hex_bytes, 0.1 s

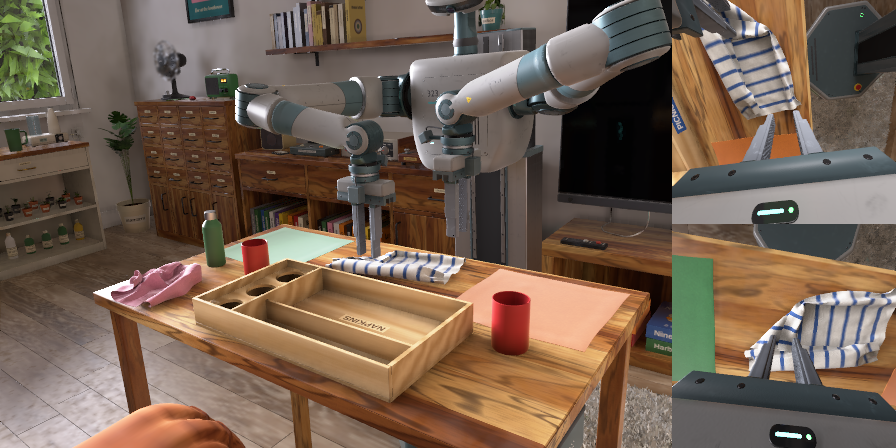R 49 426 1222, 0 100 0, 77 0 -64, 30. L 242 368 1167, 0 100 0, 63 0 77, 35. Base. Camera 460, -2 28 96, 100 6 0

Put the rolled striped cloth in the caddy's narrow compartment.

7FF80080D7FD8017F9CA8800800800800800800BAB800800800
